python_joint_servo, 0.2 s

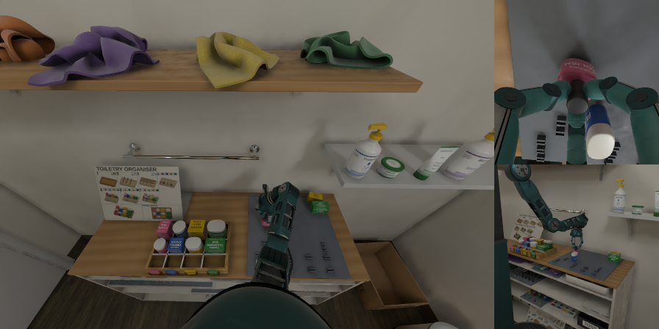R joints 12 28 74 40 -97 100, 543 -26 83, 0 0 -100, -26 -97 0, 15, tips 0 -15 151, 14 8 152, -14 8 152. Torso joints 726. Base. Head 8 44. Camera 112 11 845, 71 10 -69, 14 -99 0
arm.servo_j([0.207, 0.488, 1.289, 0.700, -1.694, 1.747])
arm.gripper.move(0.015)
arm.move_thumb(0.000, -0.015, 0.151)
arm.move_index(0.014, 0.008, 0.152)
arm.move_middle(-0.014, 0.008, 0.152)
torso.move(0.726)
base.move(0.000, 0.000, 0.000)
head.move(0.139, 0.767)

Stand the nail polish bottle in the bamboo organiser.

arm.servo_j([0.201, 0.490, 1.371, 0.708, -1.753, 1.805])
arm.gripper.move(0.000)
arm.move_thumb(0.000, -0.004, 0.146)
arm.move_index(0.000, -0.001, 0.144)
arm.move_middle(0.001, -0.001, 0.144)
